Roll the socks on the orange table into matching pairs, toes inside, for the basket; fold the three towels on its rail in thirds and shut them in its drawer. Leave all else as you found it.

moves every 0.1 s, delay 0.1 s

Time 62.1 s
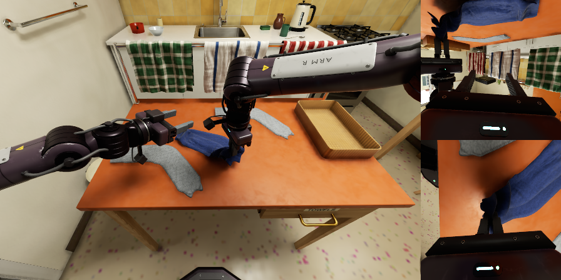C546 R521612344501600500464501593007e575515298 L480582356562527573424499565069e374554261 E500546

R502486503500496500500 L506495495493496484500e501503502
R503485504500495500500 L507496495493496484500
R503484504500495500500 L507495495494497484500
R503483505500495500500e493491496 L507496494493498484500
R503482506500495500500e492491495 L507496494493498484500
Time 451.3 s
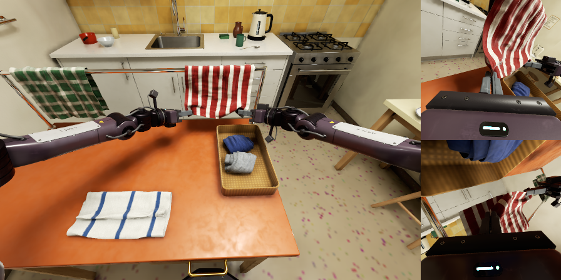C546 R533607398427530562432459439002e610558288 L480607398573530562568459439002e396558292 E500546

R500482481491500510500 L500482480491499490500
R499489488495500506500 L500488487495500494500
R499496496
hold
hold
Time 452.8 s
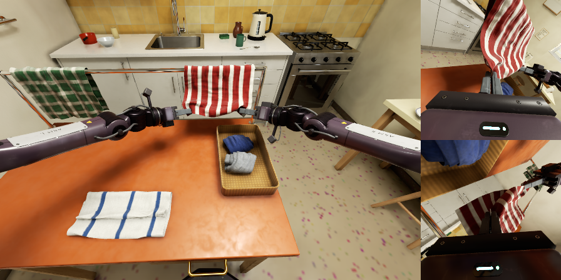C546 R533602392424528559437446445002e615557283 L480602392576528559563446445002e390557287 E500546

L498503503
L498503503500500500532
L498504503
L498505503501500501500
L498505503505502504500
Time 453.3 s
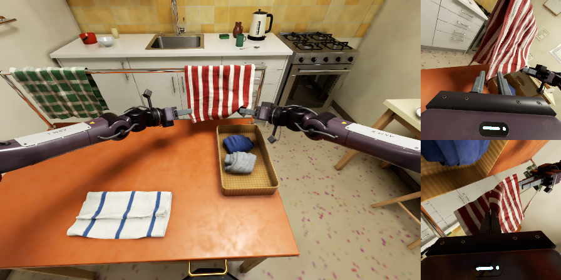C546 R533602392424528559437446445002e615557283 L479604394576527559563445445033e392558288 E500546

L496506503509503508500
L494506503511504509500
L494507503512504510500
L493508503512504510500
L492508502511504509500
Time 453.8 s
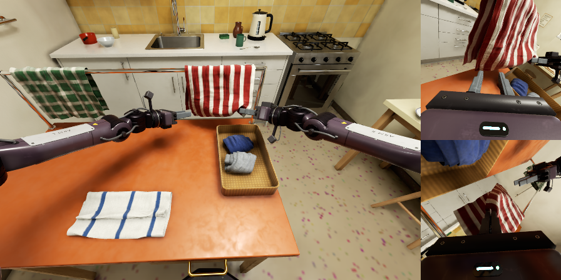C546 R533602392424528559437446445002e615557283 L476608397575528559566467432034e394558290 E500546

L490509502511504509500
L489509503512505510500
L488510503512505510500
L490509502511504509500
L494506500506502505500
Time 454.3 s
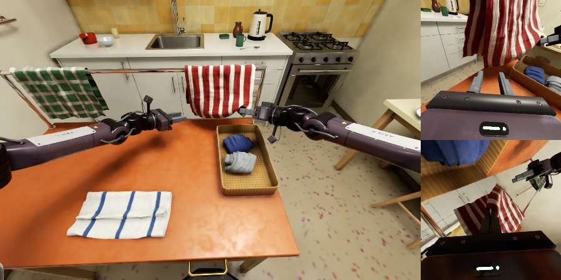C546 R533602392424528559437446445002e615557283 L470614399575529559563495422034e395559291 E500546

hold
hold
L500499499500500500500
hold
hold
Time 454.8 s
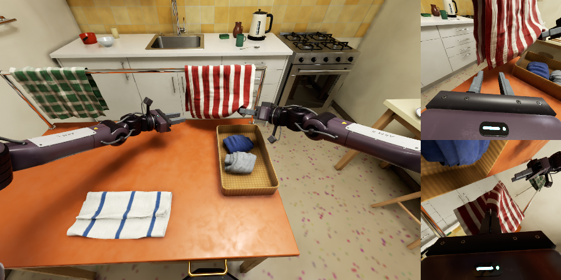C546 R533602392424528559437446445002e615557283 L469615399575529559562499422034e395559291 E500546

hold
hold
hold
hold
hold
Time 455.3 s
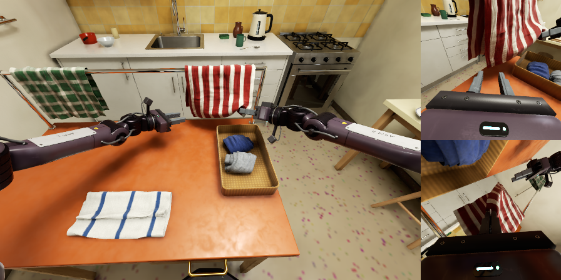C546 R533602392424528559437446445002e615557283 L469615399575529559562499422034e395560291 E500546

hold
hold
hold
hold
hold
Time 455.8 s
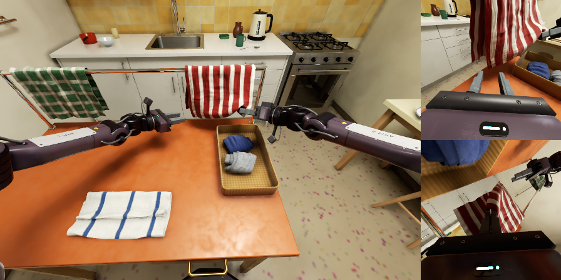C546 R533602392424528559437446445002e615557283 L469615399575529559562499422034e395560291 E500546

hold
hold
hold
hold
hold
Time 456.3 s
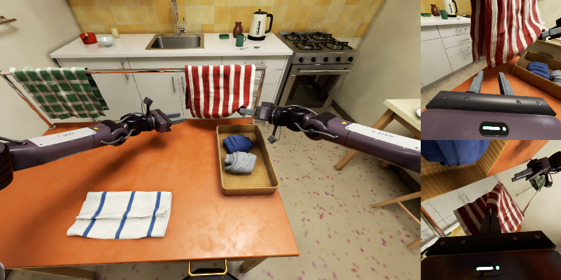C546 R533602392424528559437446445002e615557283 L469615399575529559562499422034e395559291 E500546

hold
hold
hold
hold
hold
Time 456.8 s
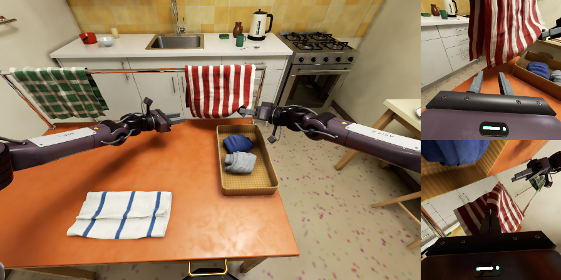C546 R533602392424528559437446445002e615557283 L469615399575529559562499422034e395560291 E500546

hold
hold
hold
hold
hold
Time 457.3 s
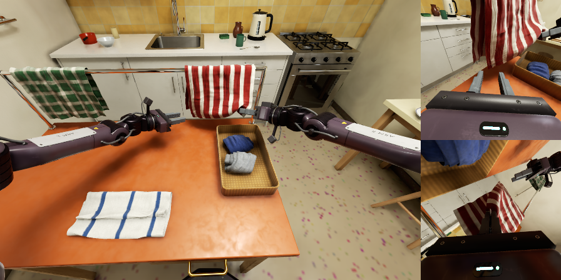C546 R533602392424528559437446445002e615557283 L469615399575529559562499422034e395560291 E500546

hold
hold
hold
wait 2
L503502504501502500500
L507506510501504500500
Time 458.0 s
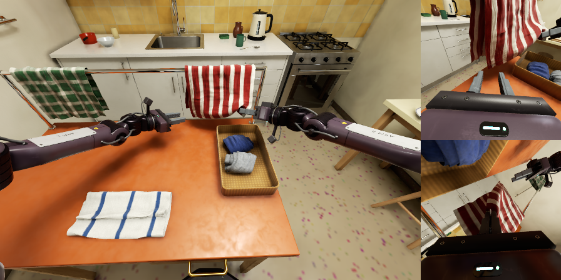C546 R533602392424528559437446445002e615557283 L470615399575529559562499421034e395560291 E500546

L509508512500505500500
L509507512500504500500
L509505510501504500500
L508505508501505500500
L508504507500505499500
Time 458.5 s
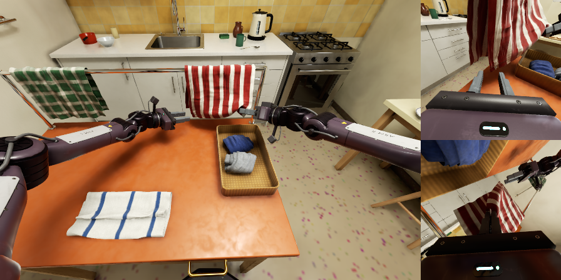C546 R533602392424528559437446445002e615557283 L474620406580529552555500416034e405565297 E500546

L509503506500504499500
L509502505501504500500
L508501502501504500500
L508500501
L508500501
